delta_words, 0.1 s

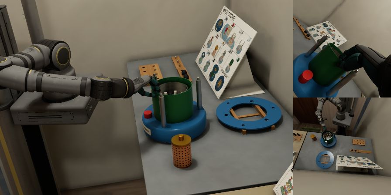R -35 573 1116, 46 83 32, 69 -56 47, 0, tips 13 36 103, 20 47 105, 5 45 105. Base. Camera 734, -5 46 89, 99 10 0

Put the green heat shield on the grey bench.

R left 1 up 4 tipaway 0t502514494i499492497m499491495 B500500500
